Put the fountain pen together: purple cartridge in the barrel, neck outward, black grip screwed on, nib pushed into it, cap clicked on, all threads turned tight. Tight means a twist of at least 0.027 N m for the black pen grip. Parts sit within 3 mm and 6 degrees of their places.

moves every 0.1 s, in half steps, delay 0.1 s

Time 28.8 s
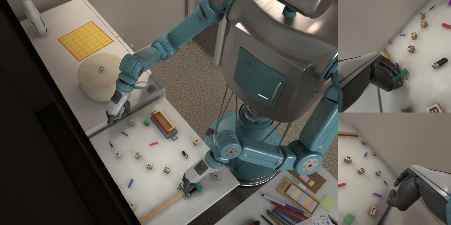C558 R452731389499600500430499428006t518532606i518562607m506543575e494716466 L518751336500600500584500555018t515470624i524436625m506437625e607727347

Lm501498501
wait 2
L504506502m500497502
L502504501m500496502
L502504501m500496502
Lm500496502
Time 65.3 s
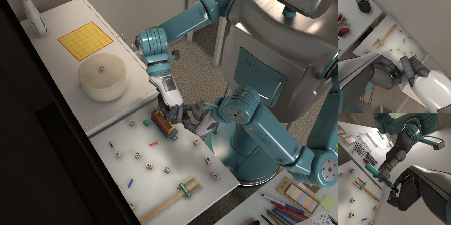C558 R496681357489592462553473420006t517531608i518560607m506545563e483692447 L509681364443525578508407536008t517464624i525441625m507441625e596689319

R496500500447486466500t500500499m500499505 L499514497553516534500
R497500501447486466500m500498507 L496514498553516534500
R497502501447484466500m500499507 L496512500552514536500
R497502501450484465500m500500506 L496512500550514535500
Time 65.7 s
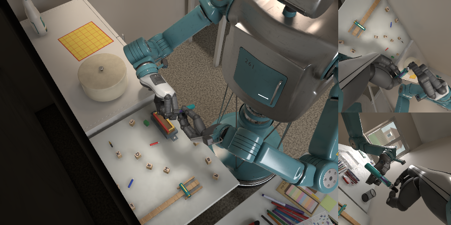C558 R497680356516570431549433444008t517530607i518563607m506543569e491710454 L508682364452480585534406497008t517464624i525441625m507441625e603707326

R496502500450486465500 L495514502551516534500
R496502500447486466500e565554479 L494512504553516534500
R497504501447484466500m500500501e553538481 L493510506553516534500e480546565
R498504499447484466500m500500501e539524479 L493510506552514536500e472532558
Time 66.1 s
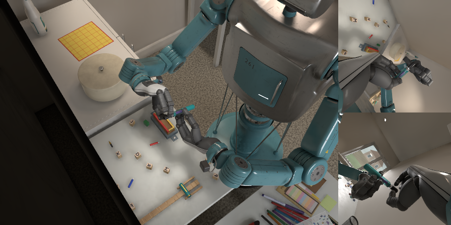C558 R496679356538533414532408479008t517530607i518563607m507543573e504721450 L508683364471439574552425459008t517464624i525441625m507441625e601719340

R498502499447484466500e540516466 L493508508552514536500
R498502499449486466500 L493506508551514534500
R498502499456488471500 L494504509543514528500
R500502500466490478500 L497502507531510524500e464492531
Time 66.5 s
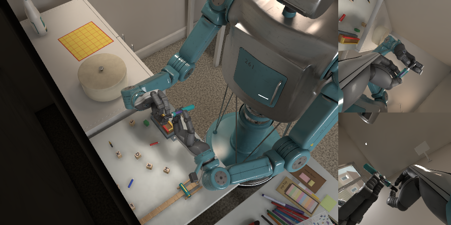C558 R496678356550489414509402518008t517530607i518563607m507543574e513723441 L507683365496412547561460431008t517464624i525441625m507441625e592723353

R500500500481494488500 L498502506518506514500e481492510
L499500502507502505500
L500500500
hold
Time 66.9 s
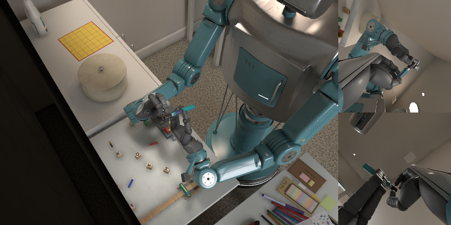C558 R496677356552475418501404530008t517530607i518563607m507543574e515722437 L507683365505407537561474425008t517464624i525441625m507441625e590722354

hold
Rt500505499i500495500
hold
hold
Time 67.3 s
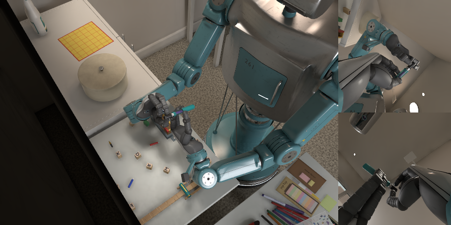C558 R496677356552475418501404529003t517534606i518560608m507543574e515722437 L508683365505407537561474425008t517464624i525441625m507441625e590722354

Rt500502500i500495500
Rt500497500
Rt500498500i500500499
Rt500501498i500499498m500500499
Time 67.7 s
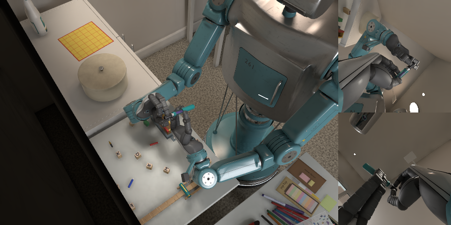C558 R496677356552475418501404529003t517533606i518557608m507543574e515722437 L508683365505407537561473425008t517464624i525441625m507441625e590722354

Rt501504498i501497498m500500497
R500500500505502504500t501506498i501495498 L500500500495498496500
R500500500515504510500m500500497 L502498496485496490500
R502498501529508518500i501495498m500500497 L504498495471492480500
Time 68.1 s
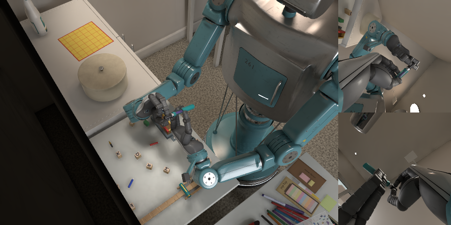C558 R496677356552481416505403525001t518534606i519557607m507543571e514723439 L507683365501409541561468427008t517464624i525441625m507441625e591722352

R502496501543512528500m500500497 L507494492457488472500
R502496501549516533500t500505498i501494498m500500497e437486570 L507494492449484466500
R502496501553516534500m500500497 L507492492447484466500
R502496501553516534500 L507490494447484466500
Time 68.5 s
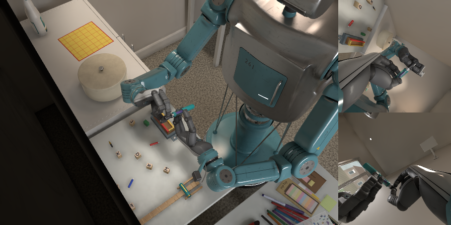C558 R496678356543521412527404489000t518535606i519556608m507543567e502720452 L508683364478430568556434451008t517464624i525441625m507441625e602718338

R503496499552516536500i501494497m500500497 L507490494447484466500
R503496497550514535500 L506488496448486464500
R503498499551514534500 L505486498448486464500
R503498499553516534500m500501498 L504486500448486464500
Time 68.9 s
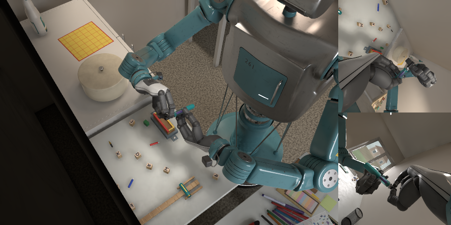C558 R496679356523561424546425453000t518534606i519556608m507543564e486705461 L508682364456469584539409487008t517464624i525441625m507441625e607704322

R503498499553516534500 L504486500447484466500
R503498499553516534500 L502486501447484466500
R503500497553516534500 L501488503447484466500
R503500497553516534500 L500486504447484466500
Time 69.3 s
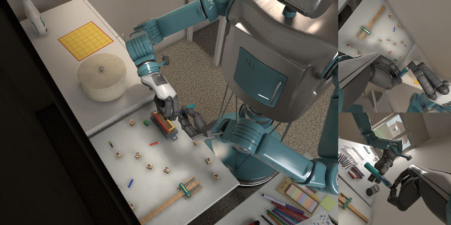C558 R496680357496588453553462424001t518534606i519556608m507544563e478685456 L509682364444514582515405527008t517464624i525440625m507441625e601685315

R502500496553516534500 L500486504447484466500
R501498498547516532500 L498488504453486468500
R501498498539512527500 L498490504461488473500
R503500499527508518500 L498494504473492481500
